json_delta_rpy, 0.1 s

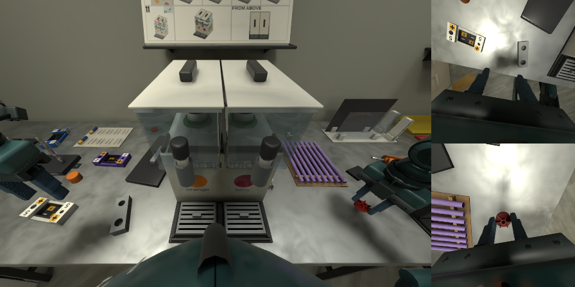R 307 -428 33, 0 0 -100, -94 -35 0, 32. L 265 345 170, 1 0 -100, 0 -100 0, 58. Base. Head 0 41. Camera 113 0 434, 75 0 -66, 0 -100 0

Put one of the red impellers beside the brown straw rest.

{"right": {"position": {"x": -0.1, "y": 0.0, "z": -8.3}, "grip": 0.00}, "left": {"position": {"x": 17.3, "y": -1.6, "z": -8.9}, "rotation": {"roll": -0.5, "pitch": -1.3, "yaw": 0.0}, "grip": 0.45}}
